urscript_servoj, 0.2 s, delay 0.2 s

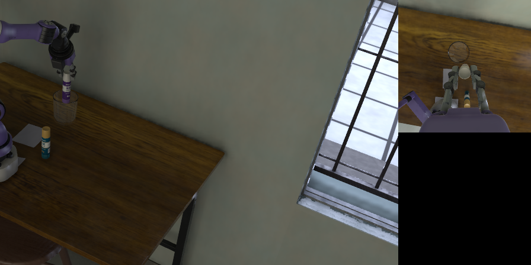R joints -14 -17 122 -29 52 163, 236 150 209, 23 37 -90, 85 -53 0, 23. Camera -65 -1358 1134, 38 73 -57, 92 -34 17
servoj([-0.2467, -0.2881, 2.1224, -0.5090, 0.9061, 2.8417])
rq_move(182)

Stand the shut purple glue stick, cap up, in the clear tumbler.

servoj([-0.4855, -0.1513, 2.0965, -0.3095, 0.7738, 2.8785])
rq_move(252)
